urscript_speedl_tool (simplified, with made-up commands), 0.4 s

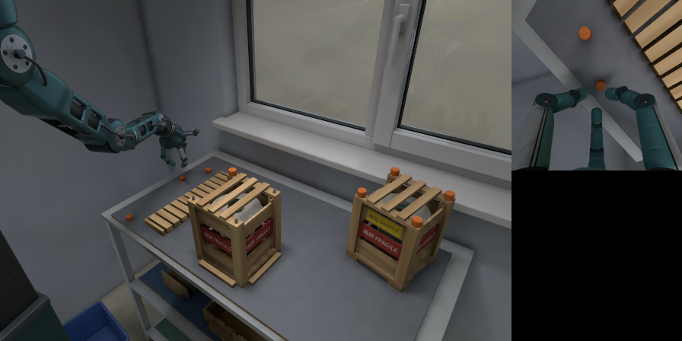R -326 674 1157, 5 99 15, -33 16 -93, 32, tips 0 -25 152, 21 12 152, -21 12 152. Base. Camera 775, -2 53 85, 100 4 0

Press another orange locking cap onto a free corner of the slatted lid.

speedl(in_tool([0.000, 0.014, 0.075, 0.00, 0.00, 0.00]), a=5)
rq_move(199)
set_thumb([0.000, 0.000, 0.000])
set_index([0.000, 0.000, 0.000])
set_middle([0.000, 0.000, 0.000])
set_base([0.000, 0.000, 0.000])
